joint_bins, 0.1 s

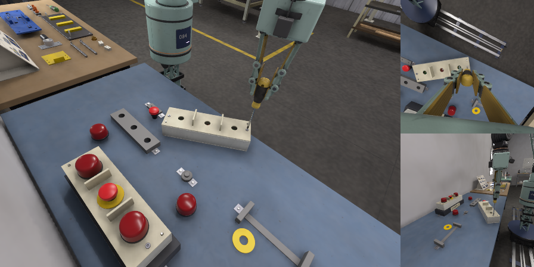R joints 24 49 72 0 59 49, 891 -387 238, -1 0 -100, 96 29 -1, 30. Torso joints 226. Base. Camera 1085 -895 569, -43 53 -74, 72 69 8

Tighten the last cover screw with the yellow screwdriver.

128 128 128 128 128 97 30 128 128 128 128
